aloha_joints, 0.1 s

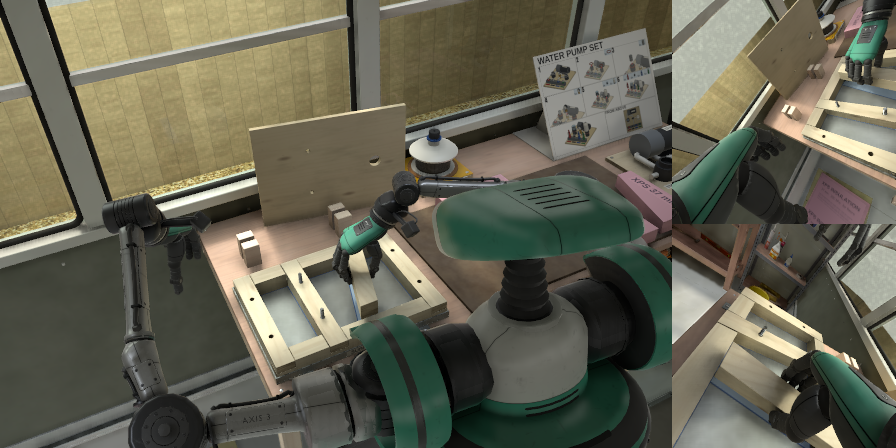R joints 99 23 -84 93 96 -59 -13, 484 94 65, -2 0 -100, 16 99 0, 32, tips 15 23 124, 21 70 125, 4 70 125, -12 69 122, -27 69 110. L joints 99 89 -58 97 104 -86 -15, 463 440 223, -3 1 -100, -89 45 4, 80, tips 15 1 125, 21 -94 125, 4 -94 126, -13 -95 121, -28 -95 107. Torso joints 189. Base. Camera -434 434 950, 76 -24 -60, -34 -94 -6
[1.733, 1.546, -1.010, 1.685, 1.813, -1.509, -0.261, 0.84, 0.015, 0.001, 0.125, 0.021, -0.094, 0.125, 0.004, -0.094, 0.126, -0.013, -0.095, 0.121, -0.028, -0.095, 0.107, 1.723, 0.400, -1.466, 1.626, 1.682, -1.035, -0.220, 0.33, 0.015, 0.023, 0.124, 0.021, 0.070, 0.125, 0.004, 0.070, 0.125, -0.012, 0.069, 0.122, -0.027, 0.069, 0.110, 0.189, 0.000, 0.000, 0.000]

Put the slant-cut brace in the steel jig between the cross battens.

[1.733, 1.546, -1.010, 1.684, 1.813, -1.508, -0.262, 0.84, 0.015, 0.002, 0.124, 0.021, -0.094, 0.125, 0.004, -0.094, 0.126, -0.013, -0.095, 0.121, -0.027, -0.095, 0.107, 1.709, 0.409, -1.477, 1.643, 1.653, -1.012, -0.216, 0.18, 0.014, 0.059, 0.110, 0.021, 0.051, 0.119, 0.004, 0.061, 0.122, -0.012, 0.064, 0.120, -0.027, 0.066, 0.109, 0.189, 0.000, 0.000, 0.000]
